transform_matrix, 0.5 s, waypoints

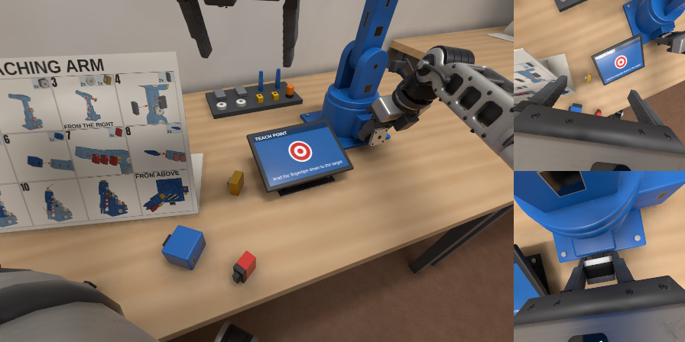R 672 -26 54, 29 28 -91, 70 -71 0, 42. L 410 191 292, 31 3 -95, 13 -99 1, 110. Base. Head 25 45. Camera 114 34 395, 64 30 -71, 42 -91 0
right matrix: 0.653 0.700 0.288 0.672 0.641 -0.714 0.283 -0.026 0.404 0.000 -0.915 0.054; gripper: 0.042
left matrix: 0.941 0.127 0.314 0.410 0.123 -0.992 0.034 0.191 0.316 0.006 -0.949 0.292; gripper: 0.110
base: 0.000 0.000 0.000
head: 0.438 0.786

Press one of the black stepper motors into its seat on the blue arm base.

right matrix: 0.651 0.701 0.291 0.678 0.641 -0.713 0.284 -0.019 0.406 0.001 -0.914 0.055; gripper: 0.030
left matrix: 0.941 0.127 0.314 0.410 0.123 -0.992 0.034 0.192 0.316 0.006 -0.949 0.291
base: 0.000 0.000 -0.001
